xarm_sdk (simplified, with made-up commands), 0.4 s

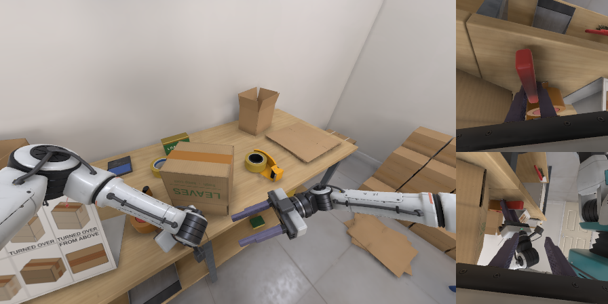R 361 -13 142, -32 92 -23, -95 -32 0, 60. L 412 240 25, 37 54 -76, -83 55 -1, 22. Base. Camera 156 6 588, 78 5 -63, 7 -100 0
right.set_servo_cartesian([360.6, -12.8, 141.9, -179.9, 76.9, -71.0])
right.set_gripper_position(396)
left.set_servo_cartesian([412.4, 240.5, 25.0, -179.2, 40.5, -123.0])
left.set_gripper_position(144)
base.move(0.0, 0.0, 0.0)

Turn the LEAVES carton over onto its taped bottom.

left.set_servo_cartesian([412.6, 240.4, 24.0, -179.6, 40.9, -123.2])
left.set_gripper_position(363)
base.move(-0.2, 0.0, 0.0)
